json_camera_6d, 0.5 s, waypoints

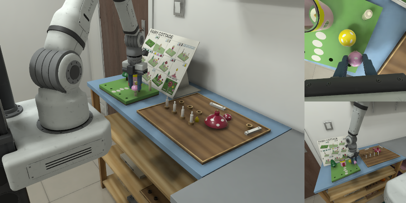R -81 -71 1217, -1 90 44, 89 21 -41, 34. Base. Camera 1342, 1 -90 -44
{"arm": {"position": [-0.081, -0.071, 1.217], "rotation": [0.463, -0.386, 0.798, 0.886, 0.209, -0.413], "gripper": 0.034}, "base": [0.000, 0.000, 0.000]}

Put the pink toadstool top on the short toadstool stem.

{"arm": {"position": [-0.081, -0.058, 1.224], "rotation": [0.463, -0.387, 0.797, 0.886, 0.209, -0.413], "gripper": 0.000}, "base": [0.000, 0.000, 0.000]}
